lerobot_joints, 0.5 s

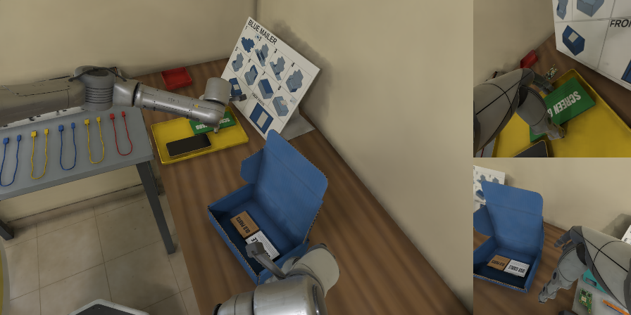R joints 40 73 -48 128 50 -54 79, 601 -230 189, -1 42 -91, 100 0 -2, 74, tips 9 -10 133, 16 112 134, 7 47 80, -11 44 71. L joints 56 41 -66 65 40 -93 117, 745 415 19, -3 2 -100, -16 -99 -1, 86, tips 10 0 134, 26 -102 135, 7 -103 135, -11 -43 71. Torso joints 712. Base. Camera 372 -407 795, 34 59 -74, 86 -50 -1
{"right_j1.pos": 39.9, "right_j2.pos": 72.6, "right_j3.pos": -47.5, "right_j4.pos": 128.4, "right_j5.pos": 50.3, "right_j6.pos": -53.8, "right_j7.pos": 78.5, "right_grip.pos": 71, "right_thumb_x.pos": 8.7, "right_thumb_y.pos": -10.2, "right_thumb_z.pos": 133.0, "right_index_x.pos": 16.0, "right_index_y.pos": 112.3, "right_index_z.pos": 134.0, "right_middle_x.pos": 6.6, "right_middle_y.pos": 46.9, "right_middle_z.pos": 80.3, "right_ring_x.pos": -10.7, "right_ring_y.pos": 43.6, "right_ring_z.pos": 71.1, "left_j1.pos": 56.4, "left_j2.pos": 41.3, "left_j3.pos": -66.3, "left_j4.pos": 65.2, "left_j5.pos": 40.0, "left_j6.pos": -93.3, "left_j7.pos": 117.4, "left_grip.pos": 83, "left_thumb_x.pos": 10.2, "left_thumb_y.pos": 0.4, "left_thumb_z.pos": 133.8, "left_index_x.pos": 25.5, "left_index_y.pos": -101.9, "left_index_z.pos": 135.4, "left_middle_x.pos": 7.1, "left_middle_y.pos": -102.6, "left_middle_z.pos": 135.3, "left_ring_x.pos": -10.7, "left_ring_y.pos": -43.5, "left_ring_z.pos": 70.9, "t1.pos": 712.3, "forward.pos": 0.0, "left.pos": 0.0, "turn_left.pos": 0.0}

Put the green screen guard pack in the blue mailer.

{"right_j1.pos": 39.9, "right_j2.pos": 72.6, "right_j3.pos": -47.5, "right_j4.pos": 128.4, "right_j5.pos": 50.3, "right_j6.pos": -53.8, "right_j7.pos": 78.5, "right_grip.pos": 71, "right_thumb_x.pos": 9.0, "right_thumb_y.pos": -10.3, "right_thumb_z.pos": 133.2, "right_index_x.pos": 16.3, "right_index_y.pos": 111.7, "right_index_z.pos": 134.3, "right_middle_x.pos": 6.6, "right_middle_y.pos": 46.9, "right_middle_z.pos": 80.1, "right_ring_x.pos": -10.7, "right_ring_y.pos": 43.6, "right_ring_z.pos": 70.5, "left_j1.pos": 56.4, "left_j2.pos": 41.2, "left_j3.pos": -66.3, "left_j4.pos": 65.2, "left_j5.pos": 40.0, "left_j6.pos": -93.3, "left_j7.pos": 117.4, "left_grip.pos": 60, "left_thumb_x.pos": 10.9, "left_thumb_y.pos": -10.4, "left_thumb_z.pos": 134.1, "left_index_x.pos": 25.6, "left_index_y.pos": -94.1, "left_index_z.pos": 135.7, "left_middle_x.pos": 7.1, "left_middle_y.pos": -95.2, "left_middle_z.pos": 135.4, "left_ring_x.pos": -10.7, "left_ring_y.pos": -43.5, "left_ring_z.pos": 69.4, "t1.pos": 712.3, "forward.pos": 0.0, "left.pos": 0.0, "turn_left.pos": 0.0}
